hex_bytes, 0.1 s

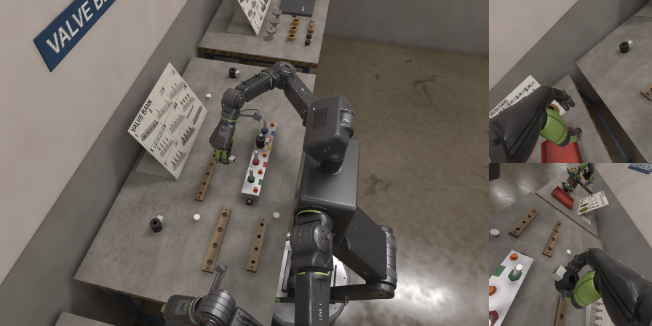R -76 1039 828, -2 100 0, -42 -1 -91, 32, tips 15 22 124, 24 68 125, 6 69 125, -10 42 56, -22 42 51. L -163 994 248, -1 100 -1, 97 0 -23, 44, tips 15 -17 124, 24 -77 125, 6 -76 125, -10 -40 66, -22 -39 60. Base. Camera 1212, 0 80 61, 100 1 0

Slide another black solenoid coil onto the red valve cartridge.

8EE71D7EA8047FD708D1C8008008008008008008008008008008008008008008007FF8047FF800800800897800800800800800800800800800800800800800800800800800800
